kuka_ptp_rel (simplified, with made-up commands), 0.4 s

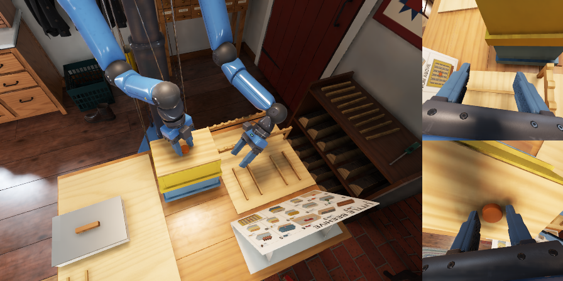R joints -24 21 95 1 -104 -4, 549 -3 279, 19 10 -98, -47 88 0, 42. L joints 16 23 63 46 -84 61, 606 198 177, 24 -67 -70, -94 3 -34, 70. Torso joints 829. Base. Camera 945 -75 921, -51 22 -83, 35 94 4

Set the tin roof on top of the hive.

R: PTP_REL {A1 3.78, A2 0.78, A3 6.05, A4 0.11, A5 -5.54, A6 -1.31}
R: GRIP(82.4)
L: PTP_REL {A1 -0.09, A2 -0.03, A3 0.10, A4 -0.05, A5 0.02, A6 0.11}
